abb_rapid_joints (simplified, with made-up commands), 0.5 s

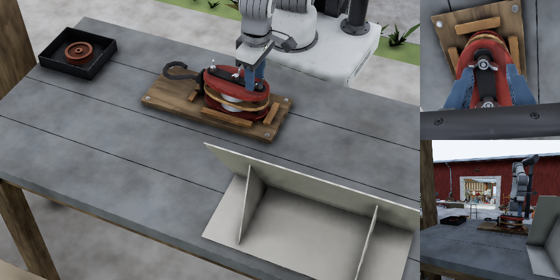R joints -13 4 120 0 56 -78, 445 89 956, 0 0 -100, 100 3 0, 39. Torso joints 387. Base. Camera 1413 615 1932, -56 -39 -73, -53 84 -4
MoveAbsJ [-13.2,4.1,119.6,-0.4,56.1,-78.0], v10, fine, tool0;
g_MoveTo 39.5;
Set_torso [386.7];
Set_base [0.0,0.0,0.0];

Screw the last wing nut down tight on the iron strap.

MoveAbsJ [-15.0,4.9,118.6,-0.2,56.5,-76.4], v30, fine, tool0;
g_MoveTo 39.7;
Set_base [-0.2,0.0,0.0];
